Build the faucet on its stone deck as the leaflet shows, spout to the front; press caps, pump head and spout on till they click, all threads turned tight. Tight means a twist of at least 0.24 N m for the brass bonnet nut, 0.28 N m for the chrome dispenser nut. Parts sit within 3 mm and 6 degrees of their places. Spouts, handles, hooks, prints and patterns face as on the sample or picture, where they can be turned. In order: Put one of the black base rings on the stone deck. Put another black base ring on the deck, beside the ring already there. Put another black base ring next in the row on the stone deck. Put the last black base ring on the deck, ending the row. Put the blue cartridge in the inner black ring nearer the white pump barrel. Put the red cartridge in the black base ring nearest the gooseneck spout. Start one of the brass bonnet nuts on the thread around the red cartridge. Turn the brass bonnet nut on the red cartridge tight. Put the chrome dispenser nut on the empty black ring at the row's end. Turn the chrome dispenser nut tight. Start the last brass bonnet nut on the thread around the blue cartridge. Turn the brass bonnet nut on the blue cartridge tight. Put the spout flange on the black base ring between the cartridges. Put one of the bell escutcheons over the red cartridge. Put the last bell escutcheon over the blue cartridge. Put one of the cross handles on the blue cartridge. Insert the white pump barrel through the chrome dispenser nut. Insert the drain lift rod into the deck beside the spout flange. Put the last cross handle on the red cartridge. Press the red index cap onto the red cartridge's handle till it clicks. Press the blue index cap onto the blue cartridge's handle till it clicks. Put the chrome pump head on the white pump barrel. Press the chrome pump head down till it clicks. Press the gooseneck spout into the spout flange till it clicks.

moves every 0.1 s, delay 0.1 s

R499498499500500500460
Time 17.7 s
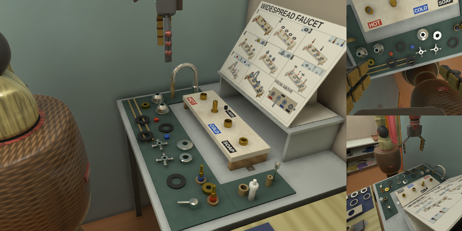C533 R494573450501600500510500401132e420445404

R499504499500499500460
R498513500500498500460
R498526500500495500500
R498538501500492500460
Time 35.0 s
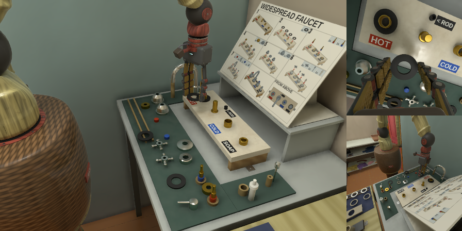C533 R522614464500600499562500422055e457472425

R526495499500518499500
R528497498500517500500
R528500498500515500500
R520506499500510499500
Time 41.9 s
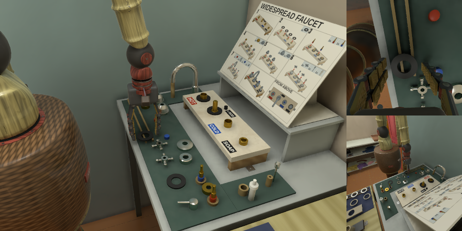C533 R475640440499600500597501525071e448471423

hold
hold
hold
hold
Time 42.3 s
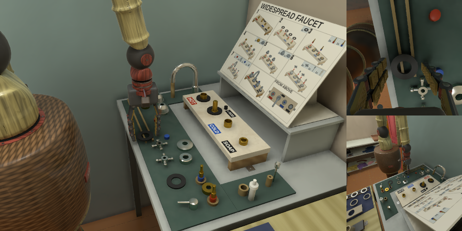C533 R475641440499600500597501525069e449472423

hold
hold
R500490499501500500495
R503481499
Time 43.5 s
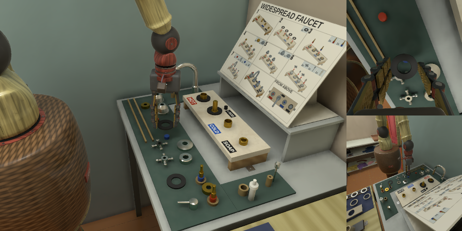C533 R494628440499600500599501490055e450467417

R526492499500518499500
R525493499500518500500
R524492499500518500500
R524492499500518499500
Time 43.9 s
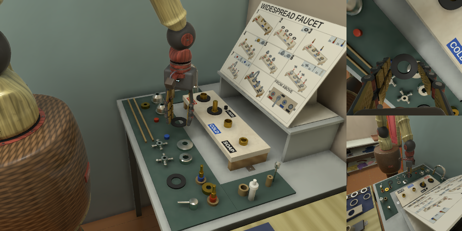C533 R506625440499600500593501463055e454468416

R524491499500518499500
R524491500500519500500
R524492499500519500500
R526492499500518499500
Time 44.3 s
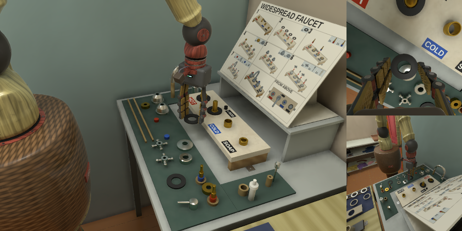C533 R518622440499600501577501436055e459471414

R526492499500518499500
R526492500500518500500
R529493500500518500500
R532495499500518499500
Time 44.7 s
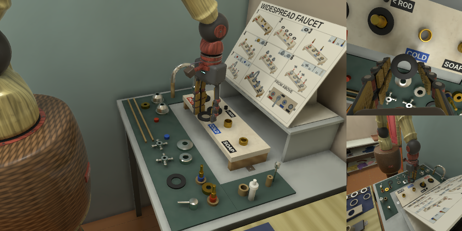C533 R528620440499600501559501419055e463473414

R533498499500517499500
R532500499500515499500
R522505499500510499500
R511509499
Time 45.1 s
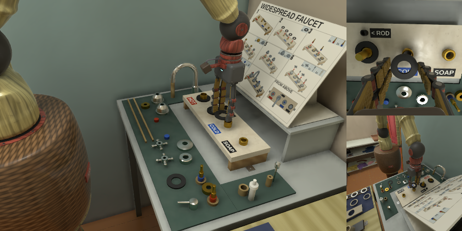C533 R544620440499600501535501406055e471480414

R503506499
hold
R498498499500500500500
hold
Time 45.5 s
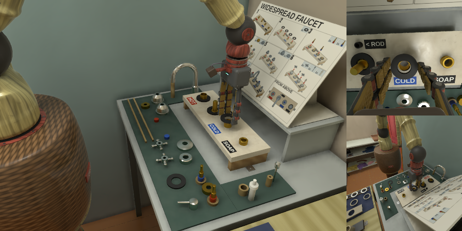C533 R546622440500600501534500406055e472481414

hold
R500502499
R499505499
R499507499
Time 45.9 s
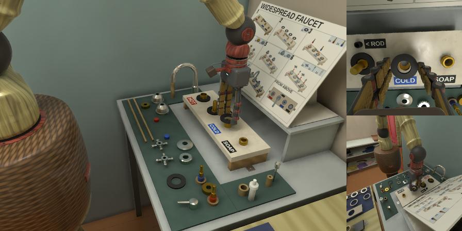C533 R546623440500600500534500406055e473482414

R499507499
R499508499
R499508499
R499506499
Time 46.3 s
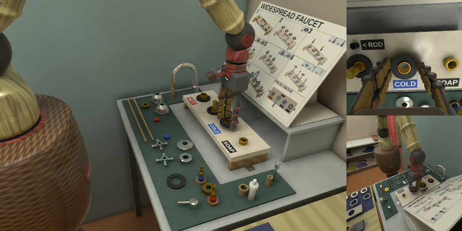C533 R546627440500600500534500406055e474484415

R499504499
hold
hold
hold
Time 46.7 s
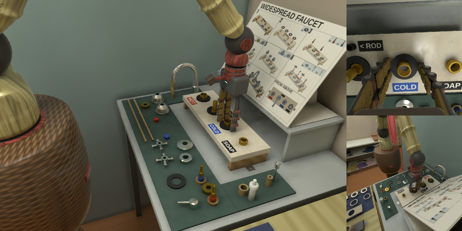C533 R546629440500600500534500406055e475486415

hold
R499500499501500500512
hold
hold
hold
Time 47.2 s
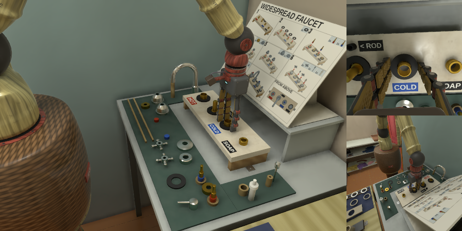C533 R546629440500600501534501406061e475486415

R499499498
hold
hold
hold
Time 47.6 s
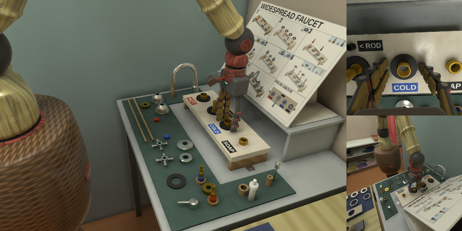C533 R546630440500600501534501406066e475486415

R499489499
R498479499500500500504
R494472494
R488473487
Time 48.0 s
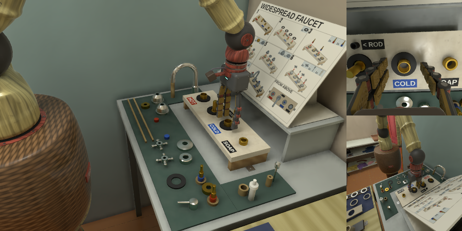C533 R545623439500600501534501406067e472481414

R480482475
R471493465
R465500460
R464501459
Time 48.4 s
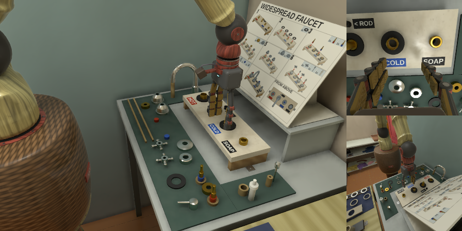C533 R536619428500600501534501406071e466474409

R463501458499501501500
R463501458
R464502458
R464504458499500500500
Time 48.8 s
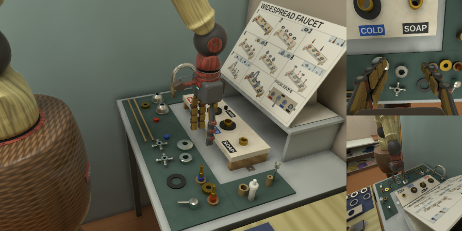C533 R520620410500600501533501406071e459467400

R466511460
R468520464
R473530470
R480534476
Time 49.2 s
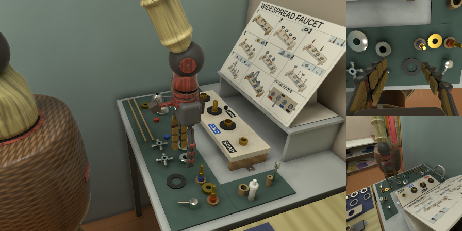C533 R505629393500600501533500406071e456467390

R487530485
R494520493
R497509498
hold
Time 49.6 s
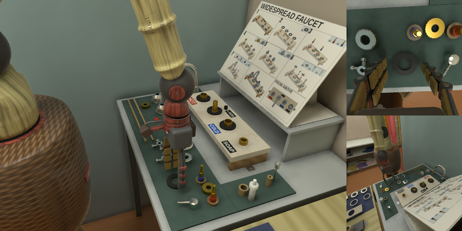C533 R501639389500600500533500406071e461473388

hold
hold
hold
R500502499
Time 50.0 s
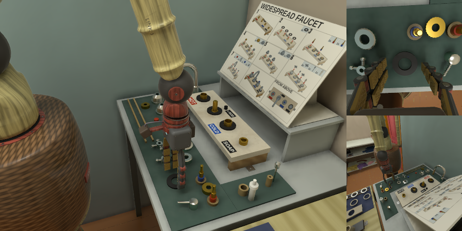C533 R501639389500600500533500406071e461473388

R500506499
R500507499
R500505499500500500481
R499503499
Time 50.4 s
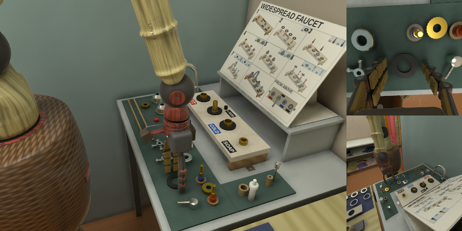C533 R502642388500600500533500406071e463476388

R499501499
hold
hold
hold
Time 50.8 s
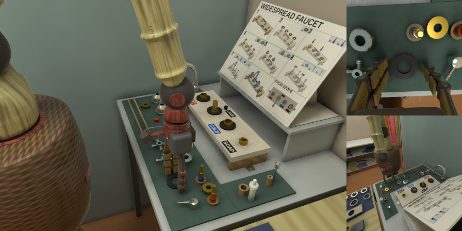C533 R501643388500600500533500406064e464476388

hold
hold
hold
R500490500500500500495
R502478501
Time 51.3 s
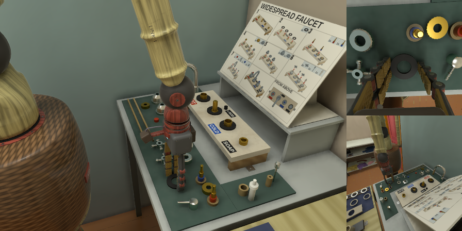C533 R501642388500600500533500406055e463475388

R507464504
R513457507
R523459512
R533468517500500500500
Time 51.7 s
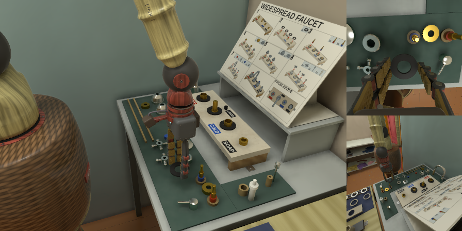C533 R505629390500600500533500406055e456467389

R541481522
R546492524
R548498525
R548498525
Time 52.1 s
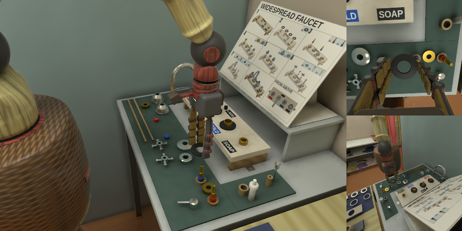C533 R524621400499600499533499406054e462470395

R546497525
R545497525
R542499523
R536501519
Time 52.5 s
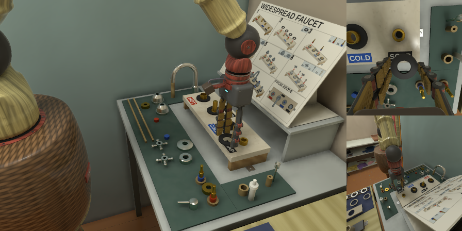C533 R545620412499600499533499406054e472478401

R524506511
R511509505
R503506501
hold
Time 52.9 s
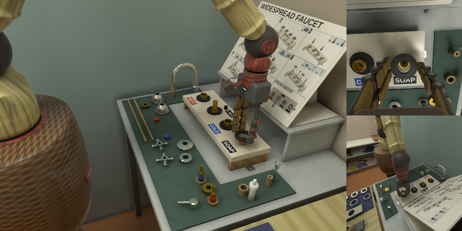C533 R554624416500600500533500406054e477484403

hold
hold
hold
R499502498
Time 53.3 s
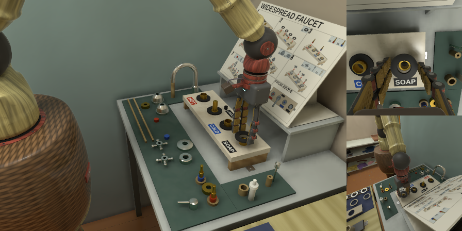C533 R554624416500600500533500406054e477484403

R499504497
R498505498
R499505499
R499506499
